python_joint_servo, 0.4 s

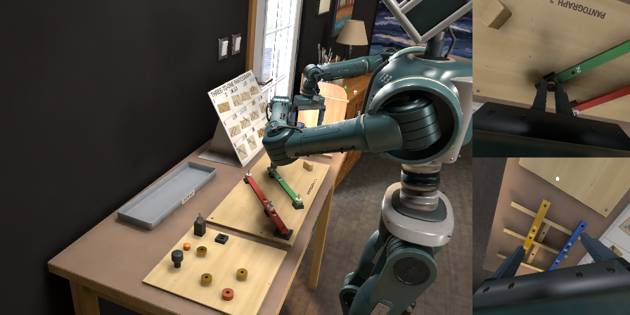R joints 78 80 -89 110 -96 80 -100, 389 -399 104, 1 0 -100, 76 65 0, 110. L joints 65 -6 -80 72 62 -94 75, 421 -110 54, 0 0 -100, 1 100 0, 16. Torso joints 493. Base. Camera 102 1058 642, 33 -84 -43, -92 -39 4
right.servo_j([1.360, 1.394, -1.559, 1.914, -1.677, 1.393, -1.743])
right.gripper.move(0.110)
left.servo_j([1.128, -0.110, -1.396, 1.259, 1.083, -1.634, 1.309])
left.gripper.move(0.016)
torso.move(0.493)
base.move(0.000, 0.000, 0.000)

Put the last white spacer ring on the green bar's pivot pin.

left.servo_j([1.124, -0.110, -1.397, 1.257, 1.078, -1.630, 1.307])
left.gripper.move(0.000)
